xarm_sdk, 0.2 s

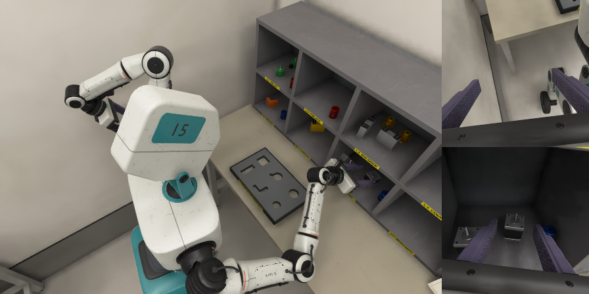R 756 -103 918, 89 -9 -44, -10 -100 0, 64. L -2 401 1060, 53 2 -85, 4 -100 0, 128. Camera 53 -430 1847, 21 59 -78, 92 -40 -5
right.set_servo_cartesian([755.6, -103.1, 917.9, 179.6, -64.0, -5.2])
right.set_gripper_position(425)
left.set_servo_cartesian([-1.8, 401.2, 1060.4, 179.9, -32.2, 2.5])
left.set_gripper_position(850)

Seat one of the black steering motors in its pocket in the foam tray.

right.set_servo_cartesian([783.1, -105.1, 897.9, 179.6, -64.0, -5.1])
left.set_servo_cartesian([-1.3, 401.1, 1060.5, 179.9, -32.2, 2.5])
